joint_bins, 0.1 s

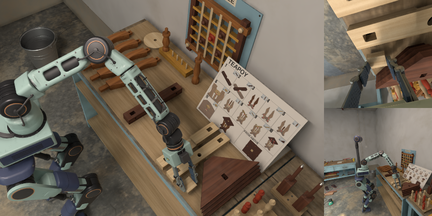R joints 7 63 -48 88 41 25 20, 491 -481 60, 6 -51 -86, 99 14 -1, 49. Torso joints 287. Base. Camera 139 -860 1247, 30 51 -81, 87 -49 1

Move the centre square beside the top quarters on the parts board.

126 134 123 122 126 135 134 72 128 128 128 128
